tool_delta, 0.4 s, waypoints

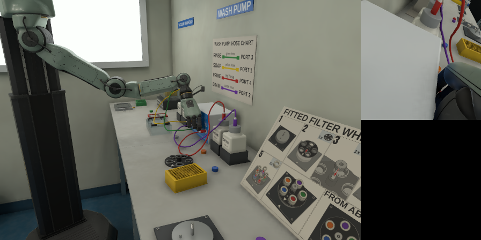R 78 407 1186, 12 98 14, 16 12 -98, 0, tips 19 43 128, 25 68 131, 8 54 76, -13 52 67. Base. Camera 458, 0 29 96, 100 1 0

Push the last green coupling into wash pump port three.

R499500501t500499500i500500500m500500500r500500500 B500500500
